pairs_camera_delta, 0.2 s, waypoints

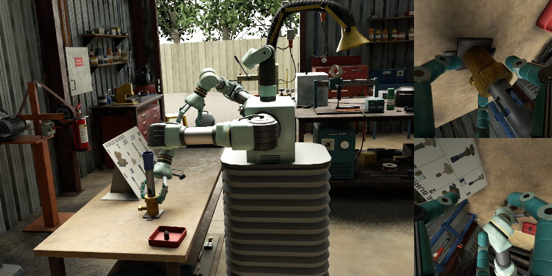R -109 -68 1797, -49 87 10, 52 38 -77, 80, tips 0 -48 147, 41 24 146, -42 24 146. L -215 248 1596, -22 93 -31, 57 -14 -81, 72, tips 0 44 146, 38 -22 146, -38 -22 147. Base. Camera 653, -5 -97 -22

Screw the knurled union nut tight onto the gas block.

R: position x=-1 y=+0 z=+0 grip=+1 index index_x=+0 index_y=+0 index_z=+0 middle middle_x=+0 middle_y=+0 middle_z=+0 | L: position x=-2 y=+0 z=+1 rotation rx=+0.0 ry=+0.2 rz=+0.1 grip=+1 thumb thumb_x=+0 thumb_y=+1 thumb_z=+0 index index_x=+0 index_y=+0 index_z=+0 middle middle_x=+0 middle_y=+0 middle_z=+0 | base forward=+0 left=+0 turn_left=+0.0
